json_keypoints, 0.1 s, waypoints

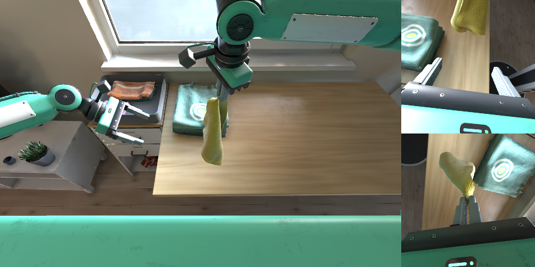R 480 -58 1147, 18 0 -98, 87 47 16, 5. L 466 193 1014, 0 -79 -61, -100 -1 0, 97. Base. Head 0 54. Camera 128 2 1460, 58 0 -81, 0 -100 0
{"right": {"points": [458.7, -58.0, 1264.7, 469.2, -63.5, 1144.6, 491.0, -51.6, 1148.6]}, "left": {"points": [466.1, 288.4, 1087.4, 408.0, 193.1, 1014.1, 524.9, 193.8, 1013.8]}, "base": [0.0, 0.0, 0.000], "head": [0.000, 0.948]}

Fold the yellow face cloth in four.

{"right": {"points": [460.1, -57.7, 1263.4, 470.6, -65.3, 1143.3, 492.2, -49.8, 1147.3]}, "left": {"points": [462.8, 286.5, 1080.8, 406.1, 191.2, 1007.6, 520.0, 191.8, 1007.3]}, "base": [0.0, 0.2, 0.000]}
